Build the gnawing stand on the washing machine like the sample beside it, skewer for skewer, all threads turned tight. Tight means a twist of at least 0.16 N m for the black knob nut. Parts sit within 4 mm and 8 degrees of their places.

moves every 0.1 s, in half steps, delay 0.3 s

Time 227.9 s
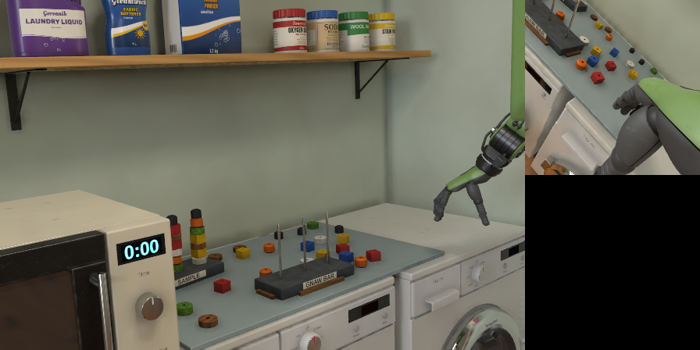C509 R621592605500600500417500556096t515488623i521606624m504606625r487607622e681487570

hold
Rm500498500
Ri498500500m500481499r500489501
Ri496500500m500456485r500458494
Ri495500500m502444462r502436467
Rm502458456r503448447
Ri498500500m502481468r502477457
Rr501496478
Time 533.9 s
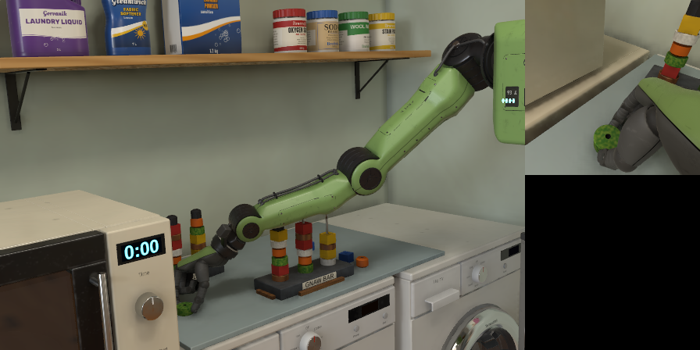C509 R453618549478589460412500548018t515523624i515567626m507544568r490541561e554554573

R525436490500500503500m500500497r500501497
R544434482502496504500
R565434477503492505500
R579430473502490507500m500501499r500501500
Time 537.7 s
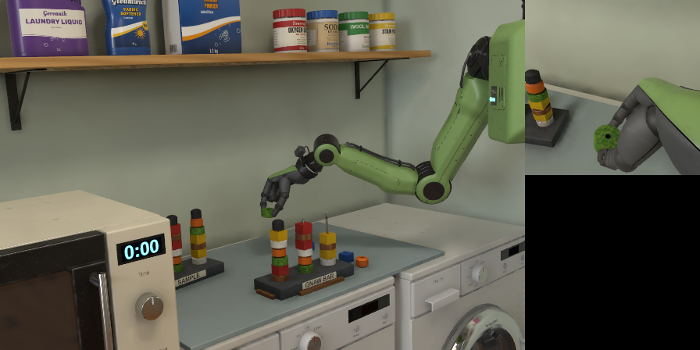C509 R500586627458588477439492579018t515523624i515567626m507545563r490543556e606571620

R598474450498494496500
R601472447497494495500
R594476446497494495500
R581482451495494493500
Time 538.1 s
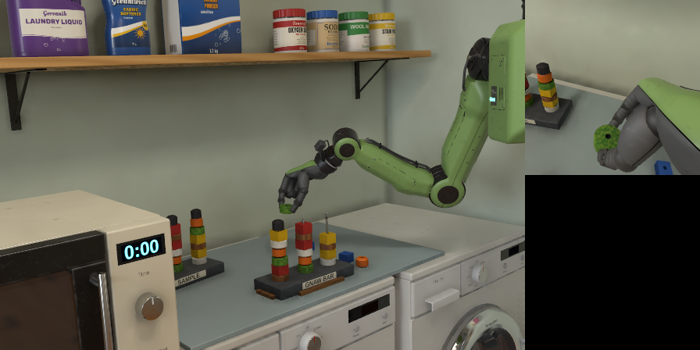C509 R515582620460588476437493578018t515523624i515567626m507545563r490543556e616574620

R562492458494494495500
R543498466495494496500
R521500481
hold
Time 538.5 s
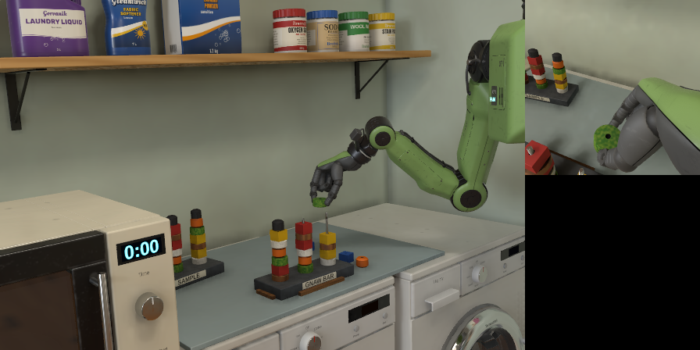C509 R536576609464589472434497575018t515523624i515567626m507545563r490543556e629577618

R500502497
hold
R498500496
R486502488500496500500
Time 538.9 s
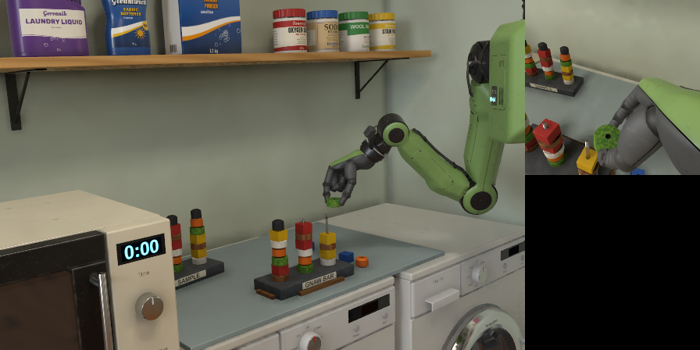C509 R542576605466589470432500574018t515523624i515567626m507545563r490543556e633578615

R474504478500490500500
R471506475500490500500
R477506480500492500500
R488504490
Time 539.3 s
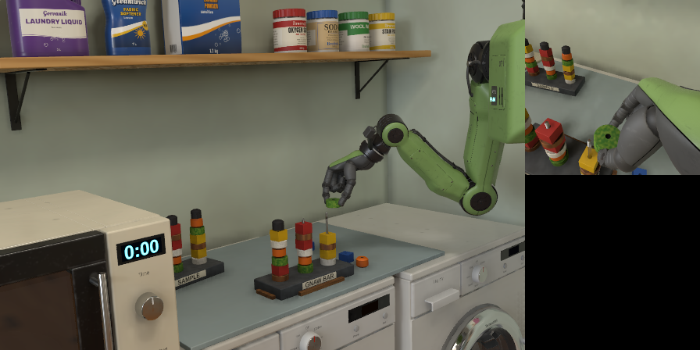C509 R541576604467589469431500573018t515523624i515567626m507545563r490543556e632579614

R498504496500498500500
R501508498
R500510500
R500510500
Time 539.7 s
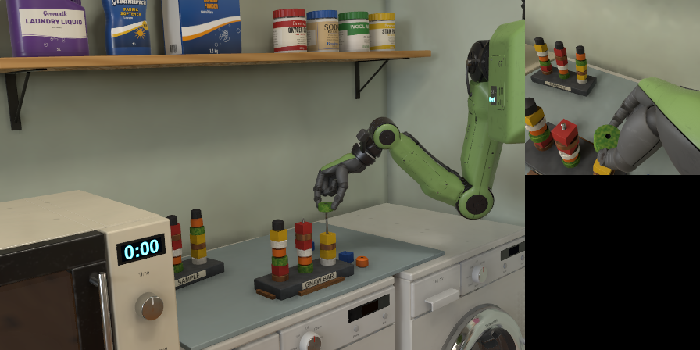C509 R536577600469589467427500568018t515523624i515567626m507545563r490543556e628580608

R500508500
hold
hold
hold
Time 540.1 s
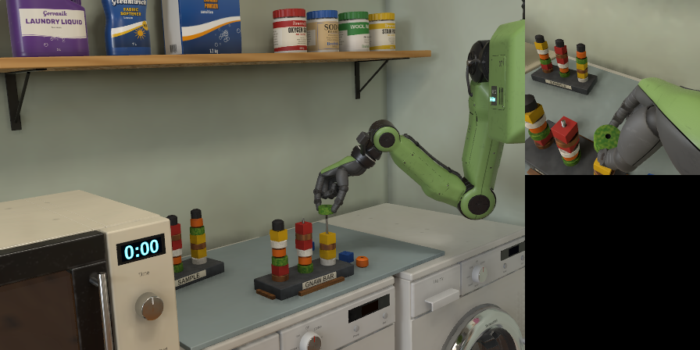C509 R536579600469589467427500568018t515523624i515567626m507545563r490543556e629580608

R498516499500498500500
R498534499
R500544500500498500500
R502548501500498500500
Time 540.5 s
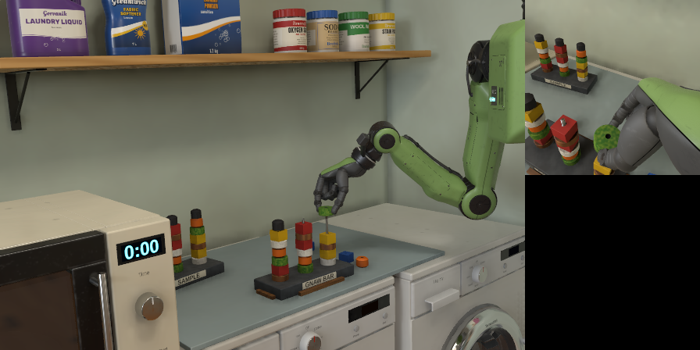C509 R536580600469589466427500568018t515523624i515567626m507545563r490543556e629580608

R500538500
R500526500500498500500
R500512500t502518496
hold
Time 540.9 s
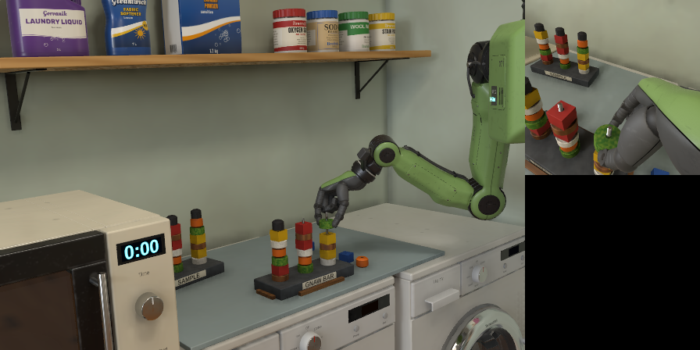C509 R536589600470589466425500567018t515523624i515567626m507545563r490543556e635580607

R500500500
hold
Rt502514497i502486496
R500500500t501505499i501495499
Rt500499500i500501500
Rt500498500i500502500
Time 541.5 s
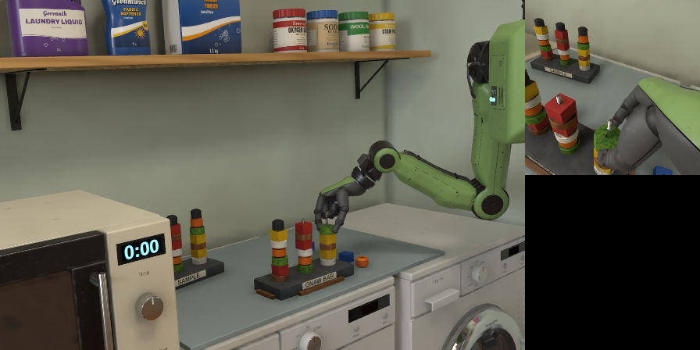C509 R536592600470589466425500566018t515523624i515567626m507545563r490543556e636580607

R500498500t500497500i500503500
R500482500t500496500i500504500
R500466500500502500500t500493500i500509500m500499505r500498504
R506464502503500500500t500496500m500499506r500499505
